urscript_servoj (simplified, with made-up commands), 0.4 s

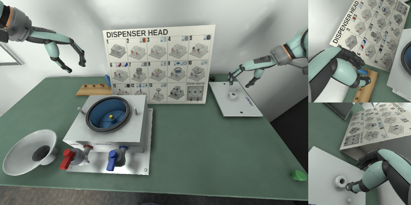R joints 79 54 -19 67 132 -116 -12, 652 -255 92, 1 5 -100, 25 97 5, 45, tips 12 10 105, 20 68 105, 5 68 106. L joints 89 100 -39 109 131 -89 40, 529 313 221, 0 0 -100, -91 42 0, 28, tips 12 -19 105, 20 -59 105, 6 -60 106. Torso joints 99. Base. Camera 260 15 389, 65 14 -75, 15 -99 -5
right: servoj([1.3862, 0.9401, -0.3383, 1.1702, 2.3029, -2.0207, -0.2018])
right: rq_move(113)
right: set_thumb([0.012, 0.010, 0.105])
right: set_index([0.020, 0.068, 0.105])
right: set_middle([0.005, 0.068, 0.106])
left: servoj([1.5607, 1.7512, -0.6769, 1.9015, 2.2829, -1.5577, 0.6998])
left: rq_move(166)
left: set_thumb([0.012, -0.019, 0.105])
left: set_index([0.020, -0.059, 0.105])
left: set_middle([0.006, -0.060, 0.106])
set_torso([0.099])
set_base([0.000, 0.000, 0.0000])

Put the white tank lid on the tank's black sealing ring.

right: servoj([1.3578, 0.9155, -0.3329, 1.1381, 2.2943, -2.0249, -0.2770])
left: set_thumb([0.013, -0.019, 0.105])
set_base([0.000, 0.000, -0.0001])
